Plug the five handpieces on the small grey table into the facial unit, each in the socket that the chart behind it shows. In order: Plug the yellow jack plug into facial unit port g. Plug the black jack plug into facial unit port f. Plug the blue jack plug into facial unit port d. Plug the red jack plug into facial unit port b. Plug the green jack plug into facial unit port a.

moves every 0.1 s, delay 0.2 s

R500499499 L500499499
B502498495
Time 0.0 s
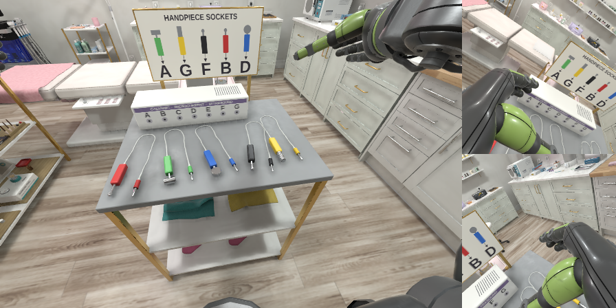C543 R542525348450551571579491561096t515488623i521606624m504606625r487607622l472604602e615532289 L418520318571539559564498424096t515512623i521394624m504394625r487393622l472396602e367560235

B508492481
R502500501 B516484464
B522477449
B526473439
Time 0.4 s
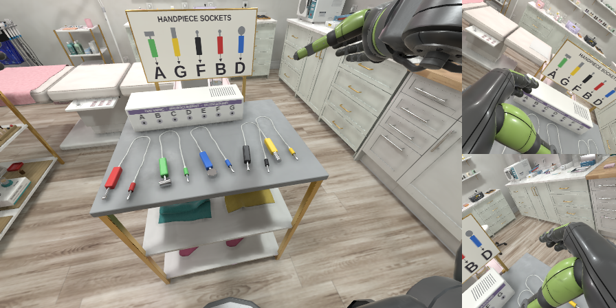C543 R542525348451550571579491561096t515488623i521606624m504606625r487607622l472604602e615532291 L418520318571538559565498424096t515512623i521394624m504394625r487393622l472396602e367560233

B528472436
B526473439
B522477448
B516483461
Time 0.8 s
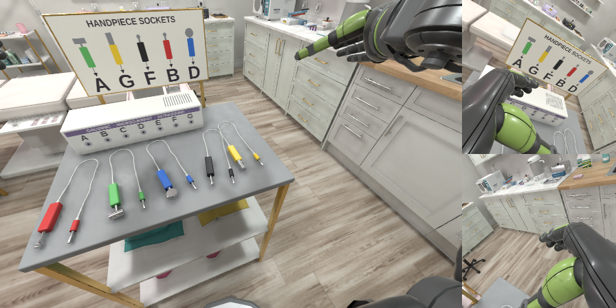C544 R543526348450551571579492561096t515488623i521606624m504606625r487607622l472604602e613533289 L418520318571539559564498423096t515512623i521394624m504394625r487393622l472396602e366560229

B509491478
hold
hold
hold
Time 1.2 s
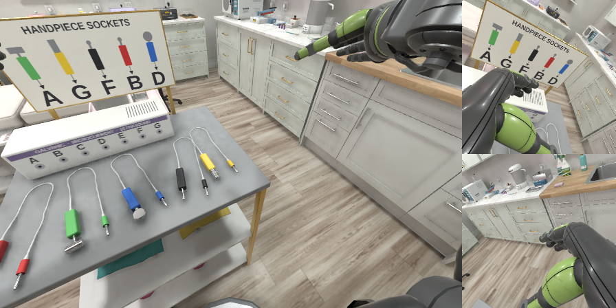C544 R542526347450551570578492561096t515488623i521606624m504606625r487607622l472604602e614532288 L418520317571539559564498424096t515512623i521394624m504394625r487393622l472396602e366560233

hold
hold
hold
hold
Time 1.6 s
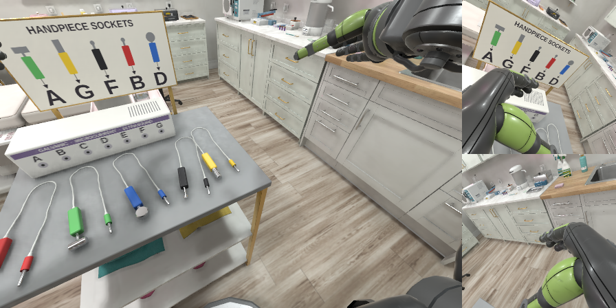C543 R542525348451551571579491561096t515488623i521606624m504606625r487607622l472604602e616532289 L418520318571539559564498424096t515512623i521394624m504394625r487393622l472396602e367560235

hold
L500499499
hold
Lm500501500
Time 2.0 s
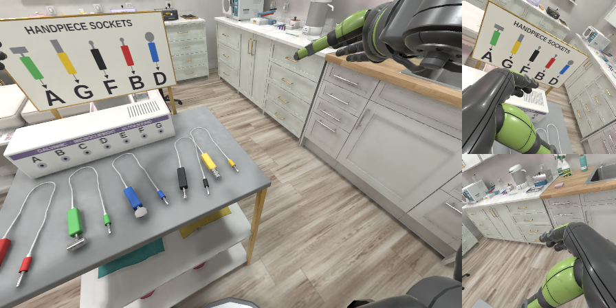C543 R542525348450551571579491561096t515488623i521606624m504606625r487607622l472604602e615532289 L418520318571539559564498424096t515512623i521394624m504394625r487393622l472396602e367560234

Li498500500m500515500r500508501l500501501
Li496500500m500547485r500538496l502520507
Li495500500m501554465r502563471l505552498
Lm502540454r502552451l507562471
Li498500500m502516465r502525452l505540452
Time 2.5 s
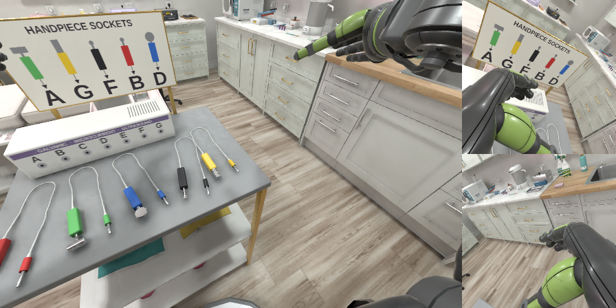C543 R542525348450551571579491561096t515488623i521606624m504606625r487607622l472604602e615532289 L418520318571539559564498424092t515512623i519395624m504416623r487408623l472401605e367560235

Lr501504474l502512464
Ll500499484
Lm500501499
L505503502500503502500t500489501i500511501r500500499l500499497
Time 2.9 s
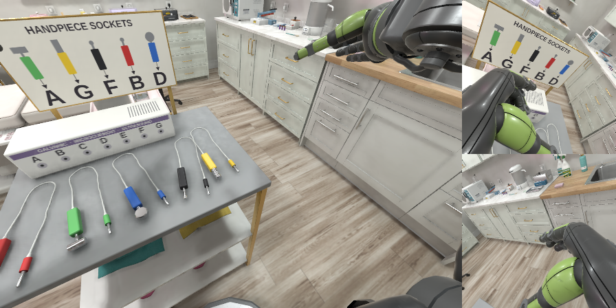C543 R542525348450551571579491561096t515488623i521606624m504606625r487607622l472604602e615532289 L418520318571539559564498424072t515512623i515395624m506456575r490460569l479462565e367560235

L513509507501508505500
L523518514502513508500t500487500i500513499
L532527520502517510500t500490496i500513488
L538531523502519511500t500488490i500515483
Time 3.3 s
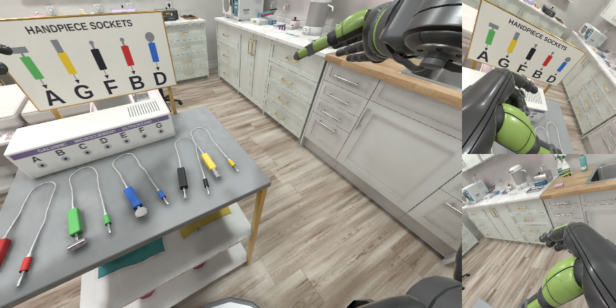C543 R542525348450551571579491561096t515488623i521606624m504606625r487607622l472604602e615532289 L421522319573541555560501420058t515503624i515404625m506457574r490460567l478461560e367561236

L539533523502519511500t501488484i501511486
L539534523502518511500t501490486i501510493
L539535523502517510500t501489492i501510499
L539536523502517510500t501490497i501505500
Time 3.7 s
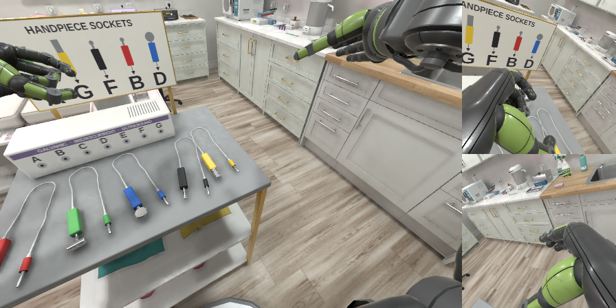C543 R542525348451551571579491561096t515488623i521606624m504606625r487607622l472604602e615532289 L436535328578552536535511407033t516488615i516422609m506457574r490460567l478461560e371569247

L538536522502517510500t501490499i501505500
L538536522502516510500t499501500i500503499r500500499
L538536522502516509500t500496498i502510496m500500497r500500497l501500498
L538537521502516509500t500499500i500502500m500499500r500499500l501500500
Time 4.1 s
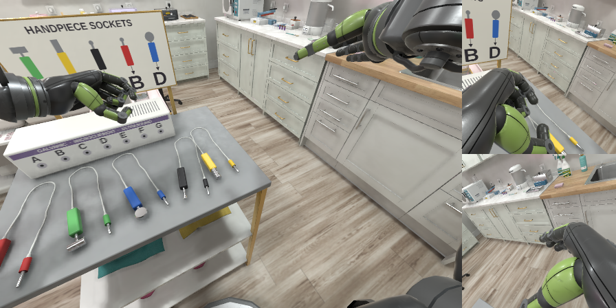C543 R542525348451551571579491561096t515488623i521606624m504606625r487607622l472604602e615532289 L451550336577561519511516402018t517477607i517431608m506457574r490460567l478461560e379576261

L537537520502516510500m500500501r500500501
L536537520503517510500t500499500i499500501m500500501r500500501
L536538521503517510500t501491497i502509496m500500498r500500498l500500498
L536539521503517511500t501499500i500499500m500500501r500499500l500501500
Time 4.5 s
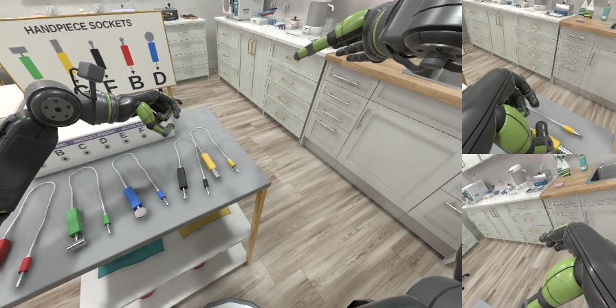C544 R542525348451551571579491561096t515488623i521606624m504606625r487607622l472604602e615532289 L469569346568573500480518404012t517473606i518436607m506456574r490460566l479461559e391581273

L535540520503519512500t500501501m500500501r500500501
L533540519503520512500r500500501l500500501
L532540518503521513500
L528539515503523514500
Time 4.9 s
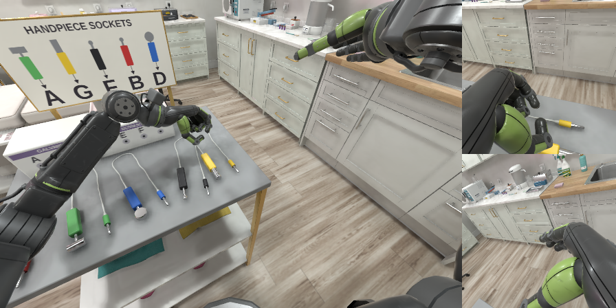C544 R542525348451551571579491561096t515488623i521606624m504606625r487607622l472604602e615532288 L484587355553583486452516414009t518470606i518437607m506457574r490460566l479461559e406582285

L523536513503523514500
L515529508503521512500e544479516
L507520503503516509500e530480511
L501510501503509506500
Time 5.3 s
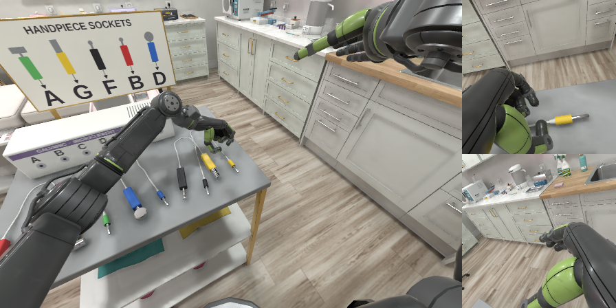C544 R542525348451551571579491561096t515488623i521606624m504606625r487607622l472604602e615532288 L496605362529592474423506436011t517471606i518435607m506457574r490460566l479461560e428578296

L499503500
L498499499501501501500
L499499499
hold
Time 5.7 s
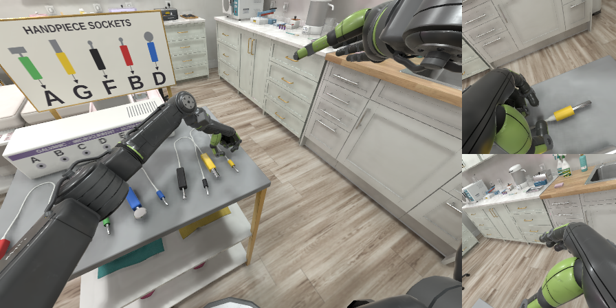C544 R542525348450551571579491561096t515488623i521606624m504606625r487607622l472604602e614532288 L498611363516595473414500450011t517471606i518435607m506457574r490460566l479461560e436572298

hold
hold
hold
L498498498
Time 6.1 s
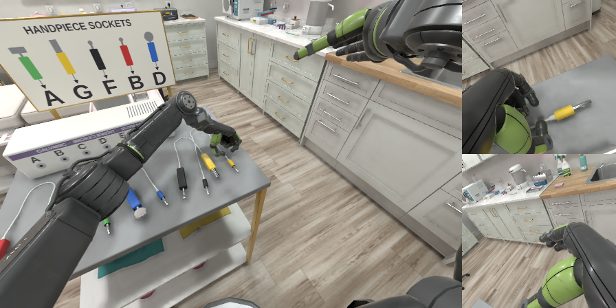C544 R542525348450551571579491561096t515488623i521606624m504606625r487607622l472604602e615532288 L498611363515595474413500450011t517471606i518435607m506457574r490460566l479461560e437572298

hold
L499498498
hold
hold
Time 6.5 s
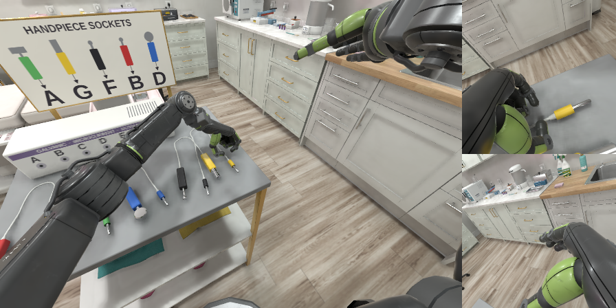C544 R542525348450551571579491561096t515488623i521606624m504606625r487607622l472604602e615532288 L497611363515595474413500450011t517471606i518435607m506457574r490460566l479461560e436572298

L502499492e493501499
L504500485e485502498
L504502484500501500500e487504497
L503503487e493505498
L502507492e498506499
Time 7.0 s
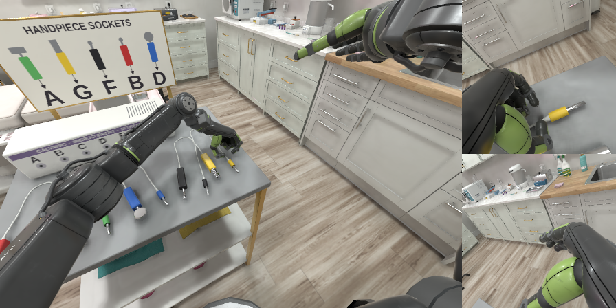C544 R542525348450551571579491561096t515488623i521606624m504606625r487607622l472604602e615532288 L498611360515595474413500450011t517471606i518435607m506457574r490460566l479461560e432573298

L500510497e500505499
L499509499
L499506499
hold
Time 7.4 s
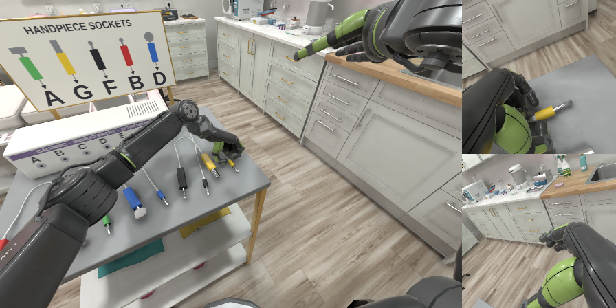C544 R542526348450551571579491561096t515488623i521606624m504606625r487607622l472604602e615532288 L500614357515595473413500451011t517471606i518435607m506457574r490460566l479461560e430575297

L500500499
hold
L499499499
hold
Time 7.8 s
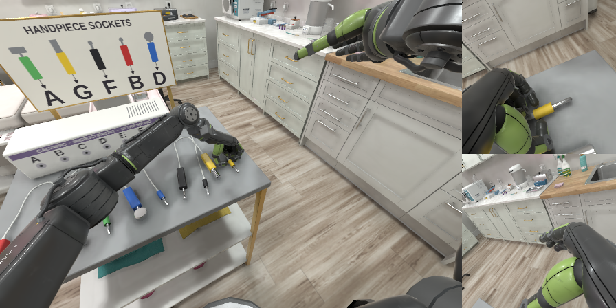C544 R542525348450551571579491561096t515488623i521606624m504606625r487607622l472604602e615532288 L500616357515595473413500451011t517471606i518435607m506457574r490460566l479461560e430576297

L499501499
L499502498
hold
L499500499
hold
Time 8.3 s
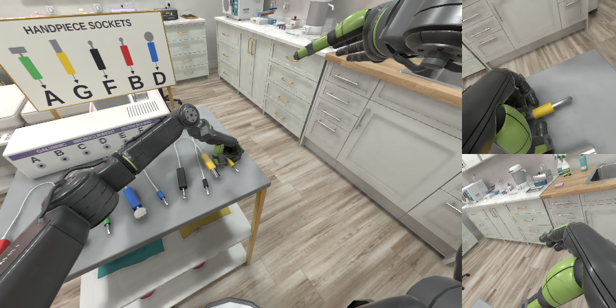C544 R542525348450551571579491561096t515488623i521606624m504606625r487607622l472604602e615532288 L500617357515595473413500451011t517471606i518435607m506457574r490460566l479461560e430576297

hold
Lt500496501i500504501
hold
Lt500496500i500505500
Li501505500
Lt500498500i501505500
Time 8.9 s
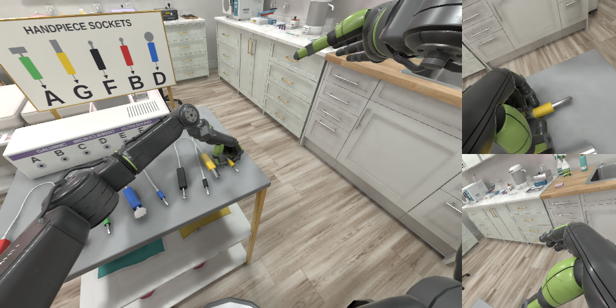C544 R542525348450551571579491561096t515488623i521606624m504606625r487607622l472604602e615532289 L500617357515595473413500451007t518469607i518437608m506457574r490460566l479461560e431576297

Lt500502500i500501500
Lt500500499i500502499m500500499r500500499
Lt500496497i500504497m500500497r500500497l500500497
Lt501493497i501506497l501500497
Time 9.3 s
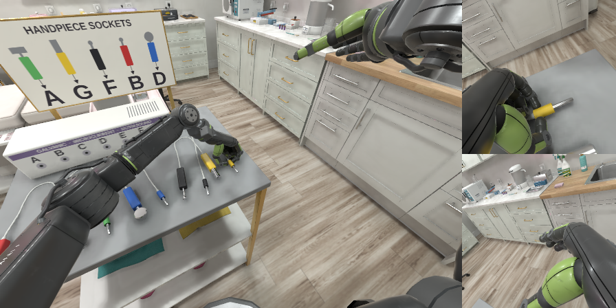C544 R542525348450551571579491561096t515488623i521606624m504606625r487607622l472604602e615532289 L500617357515595473413500451004t518467606i518441608m506457574r490460566l479461560e430576297

Lm500500497r500500497
L499497499t501496499i501505499m500500497r500500497l501499498
L499492499t500498500i500503500m500500497l500500498
L499486499499498499500m500500497r500500497l500500498
